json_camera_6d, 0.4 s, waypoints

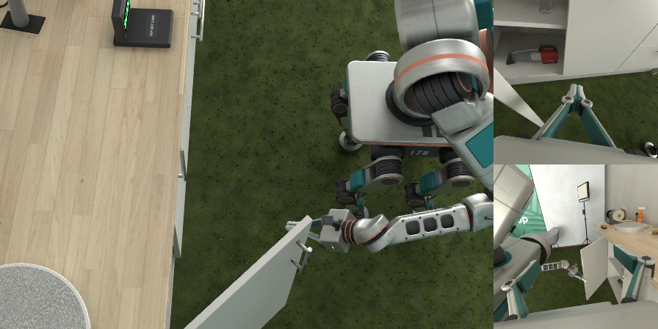R 169 -544 1481, 0 91 -41, -99 -4 -11, 144. L 128 174 1746, -76 0 65, 37 -82 44, 0. Camera 2196, 3 -47 -88
{"right": {"position": [0.169, -0.544, 1.481], "rotation": [0.114, -0.403, -0.908, -0.994, -0.044, -0.105], "gripper": 0.144}, "left": {"position": [0.128, 0.174, 1.746], "rotation": [-0.537, -0.574, -0.618, 0.373, -0.819, 0.437], "gripper": 0.000}}

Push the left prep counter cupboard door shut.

{"right": {"position": [0.169, -0.544, 1.481], "rotation": [0.114, -0.403, -0.908, -0.994, -0.045, -0.104], "gripper": 0.144}, "left": {"position": [0.200, 0.258, 1.713], "rotation": [-0.551, -0.576, -0.604, 0.373, -0.817, 0.439], "gripper": 0.000}}
